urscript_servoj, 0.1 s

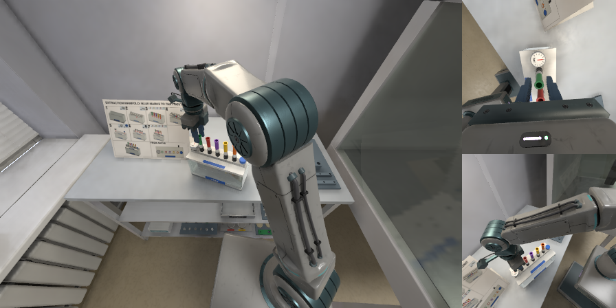R joints -52 24 -12 83 5 74 141, 443 373 229, 0 0 -100, 98 -19 0, 31. Torso joints 481. Base. Camera 2 164 641, 67 12 -74, 17 -98 0
servoj([-0.9131, 0.4185, -0.2019, 1.4401, 0.0887, 1.2895, 2.4668])
rq_move(184)
set_torso([0.481])
set_base([0.000, 0.000, 0.0000])

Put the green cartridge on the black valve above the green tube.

servoj([-0.9125, 0.4166, -0.2021, 1.4361, 0.0885, 1.2950, 2.4665])
rq_move(186)
set_base([0.000, 0.000, 0.0002])
